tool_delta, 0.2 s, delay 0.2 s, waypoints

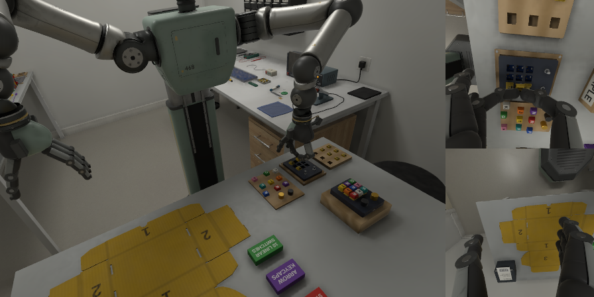R -431 341 428, 0 100 0, 89 0 46, 126, tips 0 -75 145, 23 74 147, 0 74 147, -23 74 147. L 213 551 706, 0 100 0, 47 0 -88, 0, tips 0 10 129, 23 -82 143, 0 -8 130, -23 -81 144. Base. Camera 603, -6 56 82, 99 10 0

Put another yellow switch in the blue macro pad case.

R501501500500500500500 L488498517500499500500t500495497i500503502m500509494r500504501 B500500500
